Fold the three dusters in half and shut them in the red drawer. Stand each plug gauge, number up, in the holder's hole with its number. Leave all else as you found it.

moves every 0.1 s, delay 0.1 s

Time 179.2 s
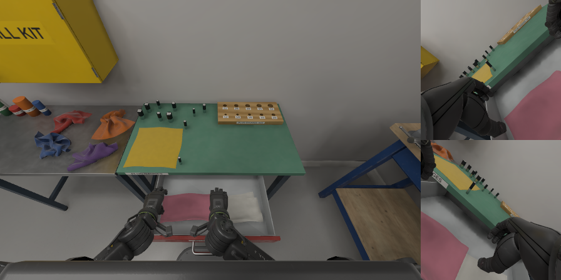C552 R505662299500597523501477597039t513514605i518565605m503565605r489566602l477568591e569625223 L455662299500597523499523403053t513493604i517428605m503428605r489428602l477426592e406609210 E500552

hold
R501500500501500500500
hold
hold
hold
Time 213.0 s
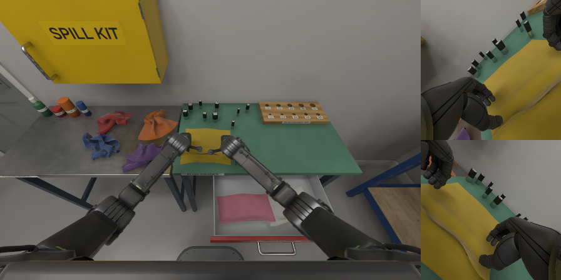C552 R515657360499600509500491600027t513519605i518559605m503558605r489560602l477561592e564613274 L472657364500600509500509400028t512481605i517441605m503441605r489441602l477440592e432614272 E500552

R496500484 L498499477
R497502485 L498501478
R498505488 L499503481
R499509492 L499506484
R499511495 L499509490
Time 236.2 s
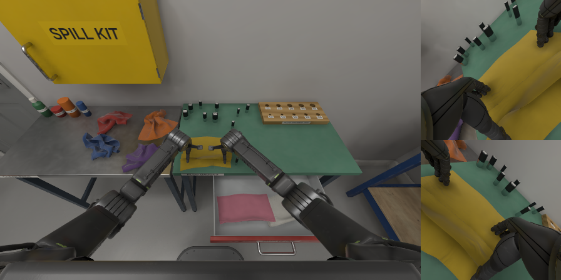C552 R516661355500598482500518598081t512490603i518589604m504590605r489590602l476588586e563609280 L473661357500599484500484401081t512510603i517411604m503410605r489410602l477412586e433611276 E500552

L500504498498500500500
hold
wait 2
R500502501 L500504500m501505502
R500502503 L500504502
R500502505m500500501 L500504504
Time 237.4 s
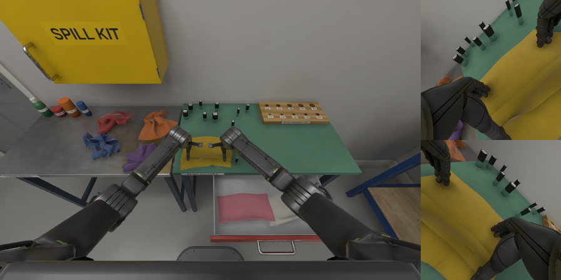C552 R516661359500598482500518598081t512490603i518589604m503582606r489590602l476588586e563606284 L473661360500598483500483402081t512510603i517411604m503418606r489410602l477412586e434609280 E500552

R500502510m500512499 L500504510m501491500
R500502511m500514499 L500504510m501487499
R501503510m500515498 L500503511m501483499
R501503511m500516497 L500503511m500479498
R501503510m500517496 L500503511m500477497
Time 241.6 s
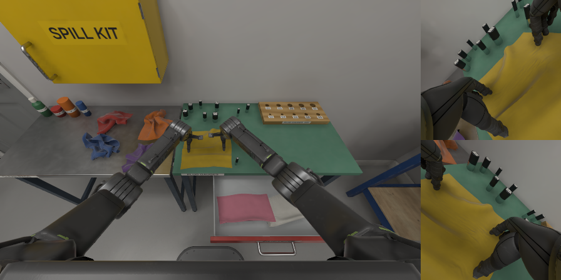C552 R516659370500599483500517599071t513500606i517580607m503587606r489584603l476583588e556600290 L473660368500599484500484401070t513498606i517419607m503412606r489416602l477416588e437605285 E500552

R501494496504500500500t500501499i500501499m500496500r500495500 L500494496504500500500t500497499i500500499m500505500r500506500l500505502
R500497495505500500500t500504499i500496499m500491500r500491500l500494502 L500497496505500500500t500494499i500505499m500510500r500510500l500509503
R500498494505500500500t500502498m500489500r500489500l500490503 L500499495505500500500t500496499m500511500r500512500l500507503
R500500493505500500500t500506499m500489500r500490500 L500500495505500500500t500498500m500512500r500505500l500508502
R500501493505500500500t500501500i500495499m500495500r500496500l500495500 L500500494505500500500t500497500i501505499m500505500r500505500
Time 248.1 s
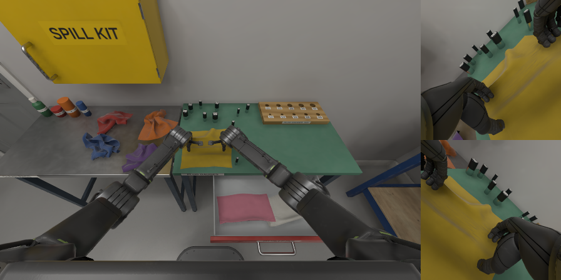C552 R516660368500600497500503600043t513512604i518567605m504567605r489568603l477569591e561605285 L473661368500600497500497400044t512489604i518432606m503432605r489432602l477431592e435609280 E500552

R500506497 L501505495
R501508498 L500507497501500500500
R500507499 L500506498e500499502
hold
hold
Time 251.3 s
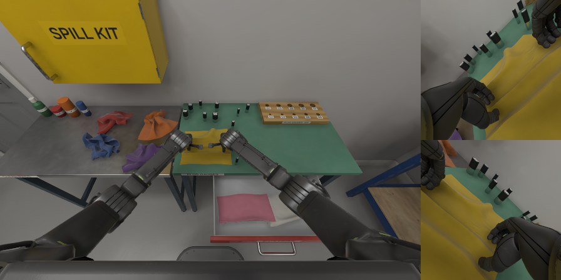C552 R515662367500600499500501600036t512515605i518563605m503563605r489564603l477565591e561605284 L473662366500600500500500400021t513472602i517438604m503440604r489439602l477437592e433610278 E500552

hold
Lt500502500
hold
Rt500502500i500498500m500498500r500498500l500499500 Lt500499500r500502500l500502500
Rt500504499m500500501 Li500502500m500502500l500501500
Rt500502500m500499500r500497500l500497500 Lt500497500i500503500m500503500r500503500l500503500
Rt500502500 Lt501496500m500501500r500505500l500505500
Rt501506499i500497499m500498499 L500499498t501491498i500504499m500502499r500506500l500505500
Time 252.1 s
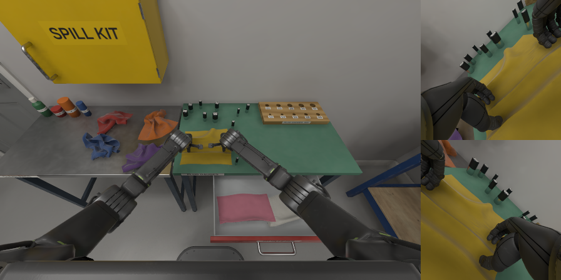C552 R516669372500600499501501600031t513518604i517561605m503562605r489561603l477563591e561613289 L473669372500600500499500400031t512482604i517439605m503439605r489439602l477437592e433617284 E500552

Rt500501500i500499500m500500501 Lt500498500i500502500m500501500r500503500l500503500
Rt500506499i500497500m500499500 Lt500502500i500501500r500498500l500498500
Rt500498501i500500501 Li500499500
Rt500502500r500498500l500498500 Lt500501500i500501500m500502500r500499500l500499500
Rt500506499i500497500m500497500 Lt500496500i500502500m500501500
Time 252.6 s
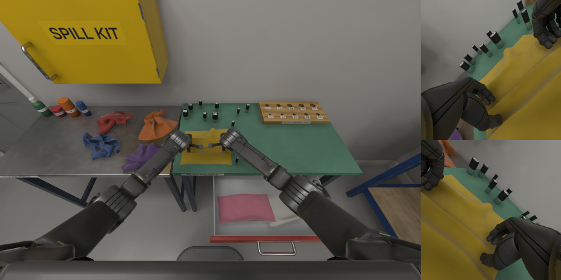C552 R516669372500600499501501600026t513522604i517559605m503561605r489561603l477562591e561613289 L473669372500600500499500400028t513480604i517441605m503440605r489440603l477439592e433617284 E500552

Rt500501500m500496500r500496500l500497500 L500500498t500499500i500501500m500502500r500503500l500502500
Lt500498500l500502500
Rt500501500m500501500 Lt500494498i500503499m500503499
Rt500499500m500499500 Lt500499500i501500500m500501500
Rt500502500i500498500 Lt500495499i500503500m500501500
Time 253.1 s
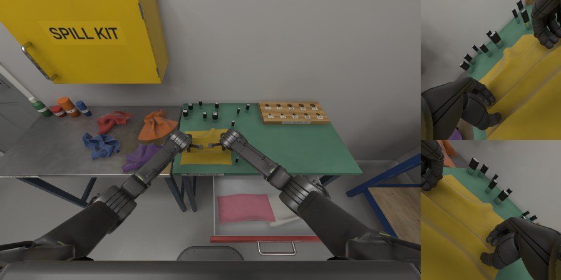C552 R516669372500600499501501600021t513524604i517556605m503558605r489557603l477559591e561613289 L473669371500600500499500400022t513477604i517443605m503442605r489443603l477441592e432617284 E500552

Rt500507498i500496499m500497499 Lt501492498i500505499m500502499
Rt500500501i500499500m500499500r500499500l500498500 Lt500502501i500500501m500502500r500502500l499502500
Rt500499500 Lt500503501i500499500m500501500
Rt500503499i500498499m500499500 L500499498t500499500i500501500m500501500l500502500
Rt500499500i500501500m500501500 Lt500501500i500501500m500499500
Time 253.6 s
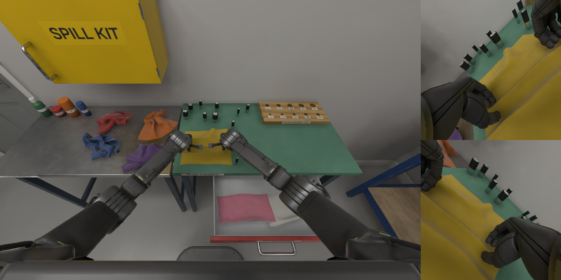C552 R516669372500600499501501600017t513526604i517554605m503556605r489556603l477557591e561613289 L473669371500600500499500400017t513475604i518445605m503445605r489445603l477443592e432617284 E500552

Rt500504499i500498500m500499500r500498500l500498500 Lt500496499i500503500m500501500r500502500l500502500
R500500498t500498501i500501501m500499501 Lt499502501i500500501
Ri500501500m500500501 Lt500501500i500501500m500500501
Rt500504499i500498499m500499499 Lt500495499i500503499m500501500r500504500l500504500
Rt500499500i500501500m500499500 Lt500501500i500501499m500499500r500502500l500502500
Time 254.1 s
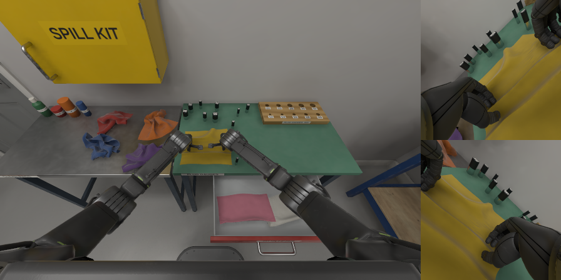C552 R516669372500600499501501600015t513527604i517554605m503556605r490554603l476555592e561613289 L473669371500600500499500400015t513473604i518447605m503445605r489447603l477445592e432617284 E500552

Rt500504499i500498500m500498500 Lt500496499i500503499m500501499r500504500l500504500
Rt501508498i500496500m500497500r500496500l500496500 Lt501492498i500505499m500503499
Rt501511496i500493498m500496498 Lt501489497i500506499
Rt500495501i500501500m500499500r500500499l501500500 Li500505499
Rt499491503i500503501 Lm500502499r500502500l500502500
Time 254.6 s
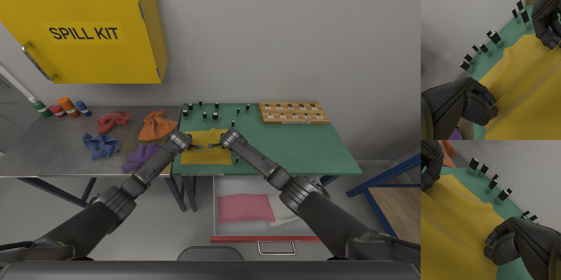C552 R516670372500600499501501600004t514535602i517550604m503552604r489551603l476552592e561613289 L473669371500600500499500400003t514465602i518452604m503448604r489451603l477449592e432617284 E500552

Rt499490503r500503500 Lt500499500i500502500m500501500
Rl500501500 Lt500501501i500501500l500502500
Rt500500501 Lt500503501m500500501
Rt500502500i500499500r500498500l500498500 L500499498t500497499i499503499m500501500r500501500l500502500
R500499498t501508498i500497499m500499499r500495500l500496500 Lt500494498i499505499m500502500r500502500
Rt500504500i500496500m500495500 L500500497499500500500t501492497m500503499
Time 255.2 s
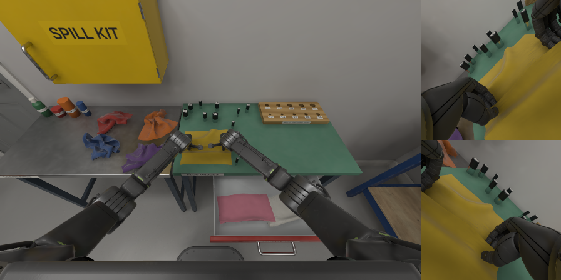C552 R516670372500600499501501600014t513527605i517552605m503553605r490553602l477554592e561613289 L473669371500600500499500400002t513466602i518453604m503449604r489453603l477452592e432617284 E500552

R500499497t500504499i500499500m500499500r500496500l500497500 Lt501492497i500505498
Rt500499501i500500501m500499501l500498500 Lt501492497i500506498m500502500l500501500
R500500497t500503500i500496500m500496500r500495500l500495500 L501499497r500501500
Rr500495500
R500500498499500500500t500504500i500494500m500495500r500494500l500495500 Lt501492497m500502499l500501500
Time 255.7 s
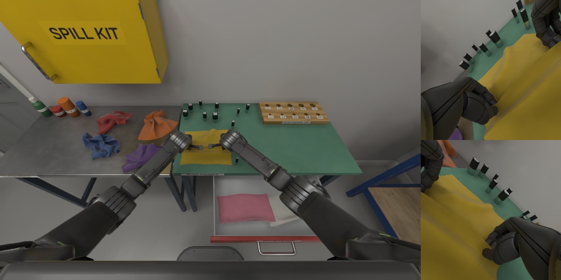C552 R515662366500600499500501600007t513531604i517550605m503551605r489548602l477549592e562606284 L473662365500600499500499400000t513464602i517453605m503452604r489455603l477454592e433610278 E500552

R501499498t500504500i500495500m500495500r500494500l500495500 Li500507497
Rt500504500i500494499m500495500r500495500l500495500 L500500499
Rt500506500i500493498m500494500l500496500 Lr500501500
Rt500504500i500492498m500493499 Li499507498
Rt500509497i499494498m501496498
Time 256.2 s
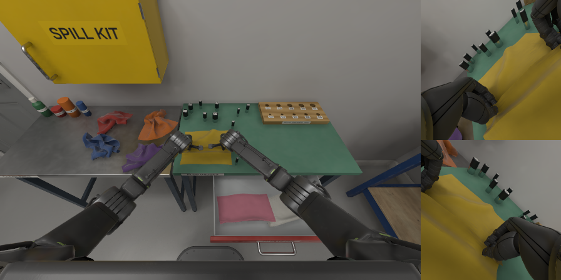C552 R516670371500600498501502600000t513532605i518545606m503544606r489539603l476542592e561613289 L473670370500600499499499400000t514464602i518453605m503452604r489456603l477455592e432617284 E500552

R500500499t501517495i499490497m501495497
Rt502523492i498488495m501493496 Lt501491497
Li500507497
Ll500501500
Li500508497
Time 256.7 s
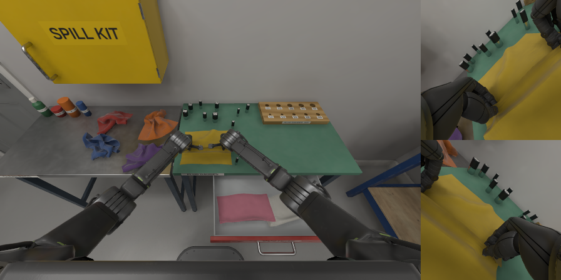C552 R515662366500600498500502600000t512533606i516545606m503544607r489538603l476540592e562606284 L473662365500600499500499400000t514464603i518453605m503452604r489457603l477455592e433610278 E500552

Lm500502500
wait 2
Lt500491496m500502499r500501500
Rt502523492i500486495 Lt501489496i499509497m500503499
R500498499t503524491m501491496 L500498499t501488495i499510497
R500496499501500500500i500485494 L500495499
R500493499t503525490 L499493499t501487495i498510496l500501500
R500491499 L499491499i498510496m501503499r500501500
R499489498501500500500i500485494 L499490499501500500500
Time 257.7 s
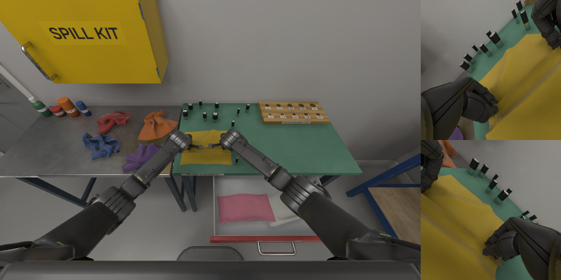C552 R516669371500600498501502600000t512533606i516545606m503544607r489538603l476540592e562613289 L473669370500600499499499400000t514463603i518453606m503454604r489458603l477456592e432617284 E500552

R499488498 L499489499i499511496l500501500
R499488498501500500500 L499488499
R499488498501500500500 L499488499501500500500t501487494
R500488499 L499488499m500504498r500501500
R500488499501500500500 L499489499501500500500i499512495
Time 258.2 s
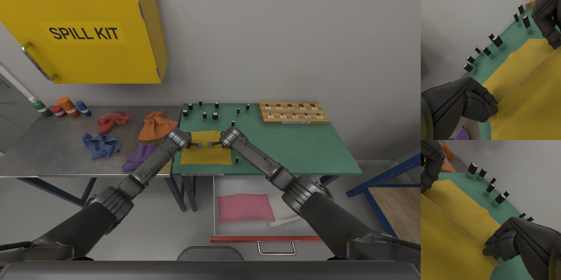C552 R515664371500600500501500600000t512533606i516545606m503544607r489538603l476540592e563613289 L473664370500600500499500400000t513463603i517453606m504454604r489459603l477457592e431617283 E500552

R500488499501500500500 L499489499
R500489499 L500489499502500500500
R500490498501500500500 L499490499
R500491498501500500500 L499492499
L499494499
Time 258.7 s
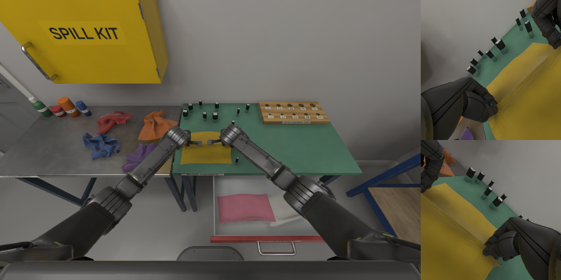C552 R515660371500600501501499600000t512533606i516545606m503544607r489538603l476540592e564613289 L472661370500600501499501400000t513463603i517453606m503454604r489459603l477457592e429617283 E500552

hold
hold
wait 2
R500495499501500500500 L500495499
R499492498 L499491499501500500500
R498488498502500500500 L498487499502500500500
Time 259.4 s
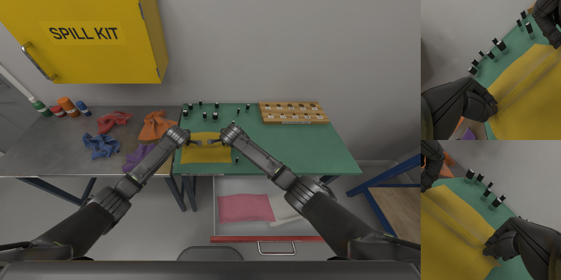C552 R515659371500600501501499600000t512533606i516545606m503544607r489538603l476540592e564613288 L472660370500600501499501400000t513463603i517453606m503454604r489459603l477457592e429617283 E500552

R497486497502500500500 L497486498
R496484497502500500500 L496485498502500500500
R496483497502500500500 L496483498502500500500
R496481497503500500500 L496482498503500500500
R496481497 L496481498503500500500
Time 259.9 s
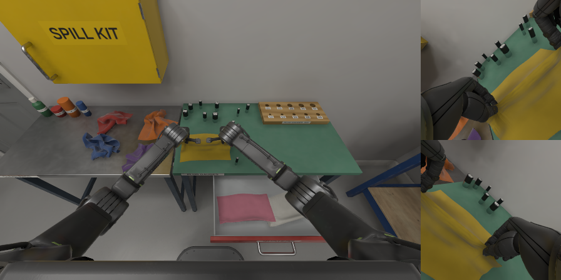C552 R514655370500600504501496600000t512533606i516545606m503544607r489538602l476540592e565612289 L471655370500600503499503400000t513463603i517453606m503454604r489459603l477457592e427616283 E500552

R496480497503500500500 L496480497503500500500
R496480496503500500500 L496480497503500500500
R497480495503500500500 L496480496503500500500
R497480493504500500500e505497502 L496480494504500500500
R497480492505500500500 L497480492505500500500
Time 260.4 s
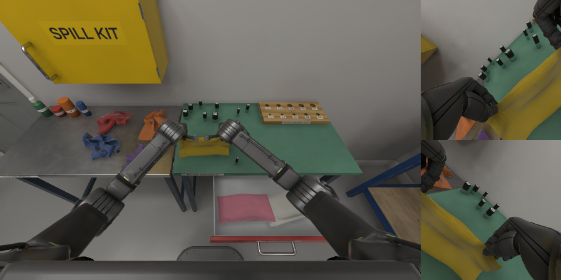C552 R512647370500600508501492600000t512533606i515545606m503544607r489538602l476540592e566612289 L470648370500600508499508400000t513463603i517453606m503454604r489459603l477457592e425616282 E500552

R497481490505500500500 L497480491505500500500
R497482489505500500500 L497481489505500500500
R497482488505500500500m501491495 L497482489505500500500e489499494
R498483489505500500500 L498483489505500500500
R498483489505500500500 L498484489505500500500
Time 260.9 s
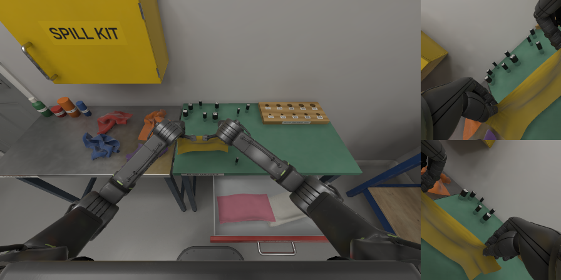C552 R511640367500599514501486599000t512533606i515545606m503543607r489538602l476540592e568612288 L468640367500599514499514401000t513463603i517453606m503454604r489459603l477457592e421616280 E500552

R498485490505500500500 L498485490505500500500
R498486490505500500500 L498486490504500500500
R498487491504500500500 L498487491504500500500m500503499
R498488491504500500500 L498488492504500500500
L499491494
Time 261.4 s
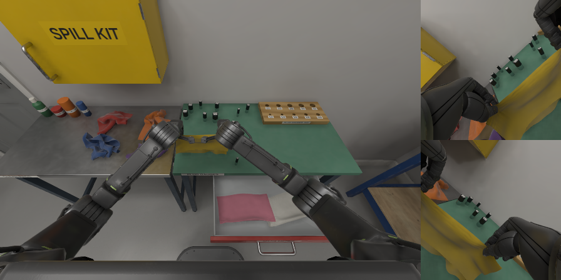C552 R510635363500598520501480598000t512533606i515545606m502543607r489538602l476540592e570613286 L468635364500598520499520402000t513463603i517453606m503454604r489459603l477457592e418616278 E500552

hold
R500497498
hold
hold
hold
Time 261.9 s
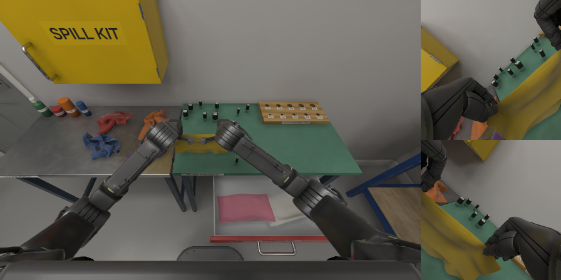C552 R510633362500597522501478597000t512533606i515545606m502543607r489538602l476540592e570613286 L467633363500597522499522403000t513463603i517453606m503454604r489459603l477457592e417617277 E500552

hold
hold
hold
hold
hold
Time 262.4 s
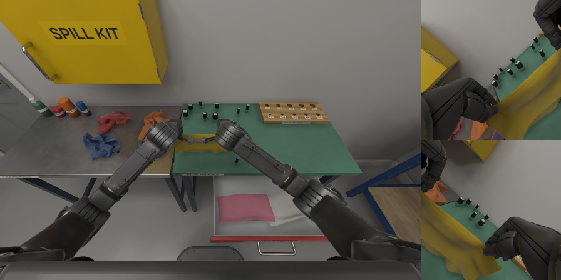C552 R510633362500597522501478597000t512533606i515545606m502543607r489538602l476540592e570613286 L467633363500597522499522403000t513463603i517453606m503454604r489459603l477457592e417617277 E500552

hold
hold
hold
hold
hold
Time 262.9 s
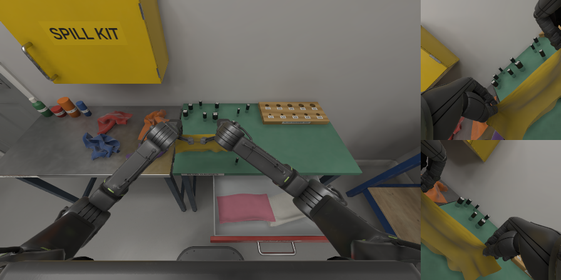C552 R510633362500597522501478597000t512533606i515545606m502543607r489538602l476540592e570613286 L467633363500597522499522403000t513463603i517453606m503454604r489459603l477457592e417617277 E500552

hold
hold
hold
hold
hold
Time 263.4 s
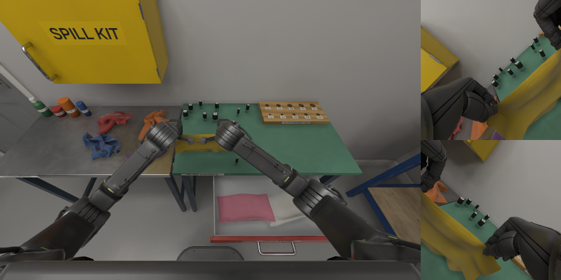C552 R510633362500597522501478597000t512533606i515545606m502543607r489538602l476540592e570613286 L467633363500597522499522403000t513463603i517453606m503454604r489459603l477457592e417617277 E500552

R500500493501500500500 L500500493501500500500
R500500488502500500500 L500500487502500500500
R501500482503500500500 L500500482504500500500
R501500479504500500500 L501499480504500500500
R501501478505500500500 L501501478504500500500
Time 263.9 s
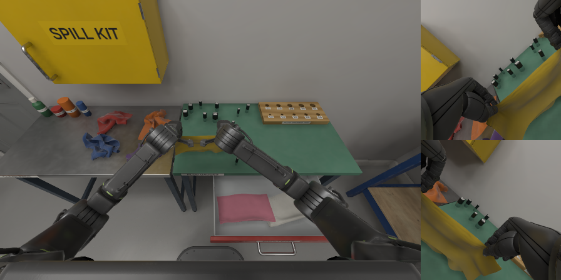C552 R510633360500597524501476597000t512533606i515545606m502543607r489538602l476540592e571614284 L467633360500597524499524403000t513463603i517453606m503454604r489459603l477457592e416617274 E500552

R501501478505500500500e502513481 L501501478504500500500
R501501477505500500500e499516477 L501501477505500500500
R501501476505500500500e498516475 L501501476505500500500
R501501475505500500500e499515475 L500500475505500500500
R501501474505500500500e498515472 L500501474505500500500
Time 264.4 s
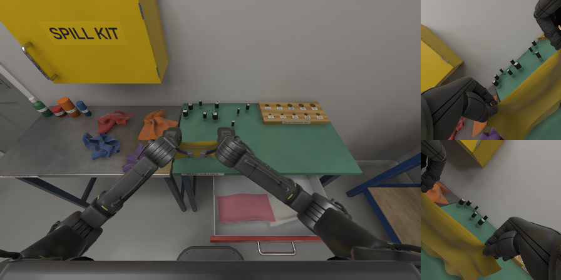C552 R510633352500595530501470595000t512533606i515545606m502543607r489538602l476540592e572619277 L467633352501596530499530404000t513463603i517453606m503454604r489459603l477457592e413620267 E500552

R501501473505500500500e496516469 L501501473505500500500
R501501472506500500500e494517465 L501501472506500500500
R501501472506500500500e493517462 L501501471506500500500
R501502471506500499500e492516459 L501501471506500500500
R502501471506500500500e492514457 L502501471506500500500
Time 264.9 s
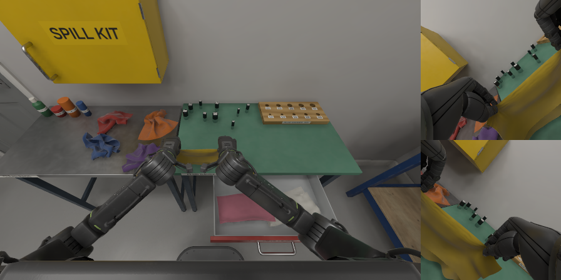C552 R510633343500593536501464593000t512533606i515545606m502543607r489538602l476540592e571625265 L467634343501593536499536407000t513463603i517453606m503454604r489459603l477457592e410621258 E500552

R503502472506501499500e493512456 L503501472506500500500
R505502473506500500500e494510455 L505502473506500500500
R508502476506500500500e496508455 L508502475506500500500
R511502478506500500500e499505457 L512502478505500500500
R515502481e506501464 L515502481504501500500
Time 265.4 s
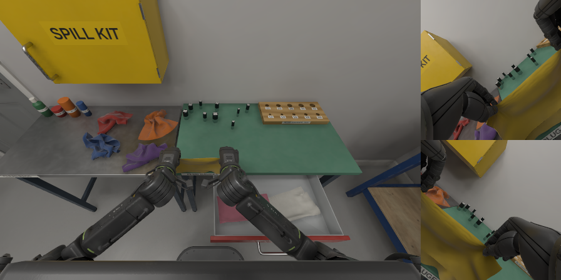C552 R511634334500590543500457590000t512533606i515545606m502543607r489538602l476540592e568629249 L468634334501590543499543410000t513463603i517453606m503454604r489459603l477457592e408622249 E500552

R518503484503499499500 L518502485
R522502488 L521503488
R525503491501498500500 L525503491501502500500
R528503494 L528503493
R531503496501498500500 L530503495501502500500e530513495
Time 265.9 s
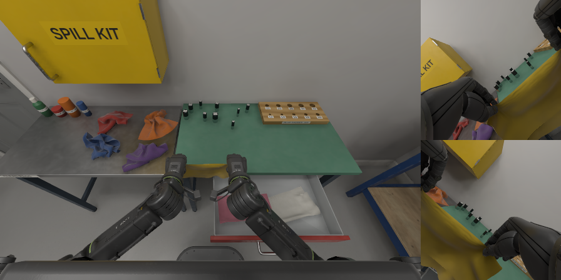C552 R518635328500588547499453588000t512533606i515545606m502543607r489538602l476540592e573629239 L475635328501588547498547412000t513463603i517453606m503454604r489459603l477457592e413625245 E500552

R531503497 L531503496500502500500e532513495
R532503497 L532503497500502500500
R532503497500499500500 L532502497500502500500
R532503497500498500500 L532503498501502500500
R532503497 L531503497501502500500
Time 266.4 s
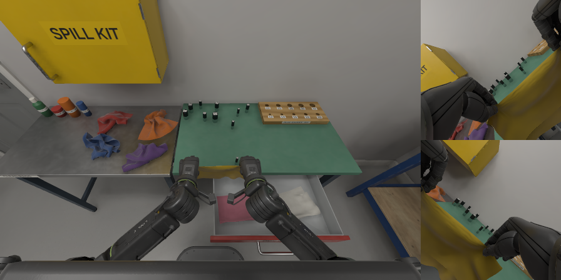C552 R529629321498588547497453588000t512533606i515545606m502543607r489538602l476540592e586616230 L487630322502588547497547412000t513463603i517453606m503454604r489459603l477457592e425622238 E500552

R532503498501498500500 L531503497501502500500e520503510
R531503498 L531502497501502500500e518503512
R531503498501498499500 L531502498500502500500
R530503497e530475494 L530503498500502500500
R530503497500498499500e529474494 L530503497500503500500
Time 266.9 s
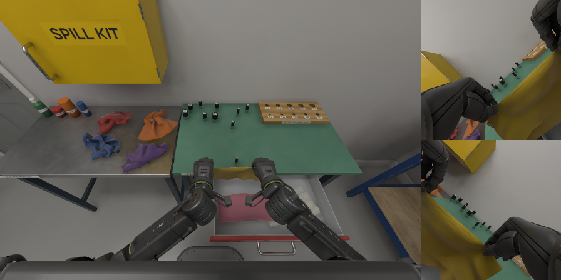C552 R541631321497588548495452588000t512533606i515545606m502543607r489538602l476540592e597609226 L498631321502588548495548412000t513463603i517453606m503454604r489459603l477457592e433624241 E500552

R530502498 L529503497
R529503498500498500500 L529503497
R528503498 L528502497500502499500
R526504498 L526503498501502499500
R524505498500498500500 L523505498
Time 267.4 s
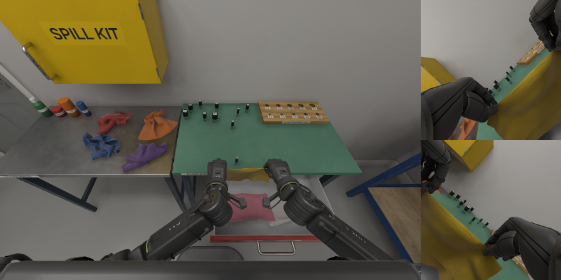C552 R551632320496588548493452588000t512533606i515545606m502543607r489538602l476540592e607599224 L508632320503588548493548412000t513463603i517453606m503454604r489459603l477457592e442624243 E500552

R519508499 L519509500500503500500
R515512500499497499500 L515512500499503500500
R510516502499497499500 L509516502498504500500
R506518503498496499500 L505519502498504500500
R503520504 L502520503498504500500
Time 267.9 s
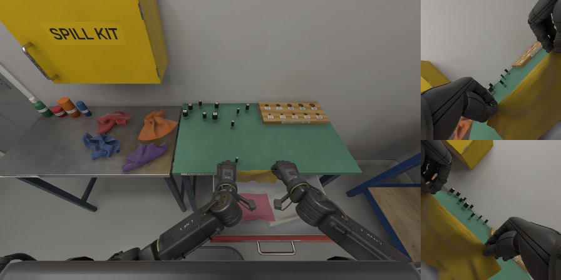C552 R559635320495588547490453587000t512533606i515545606m502543607r489538602l476540592e611594222 L517635320505588547490548413000t513463603i517453606m503454604r489459603l477457592e446624244 E500552

R501521504498496500500 L500521504498504500500e494499506
R500521503498497500500 L499521504497504500500e493499507
R499521503497496500500 L499521504497504500500e493499507
R499520503 L499521503
R499520503498497499500 L499520503498503500500
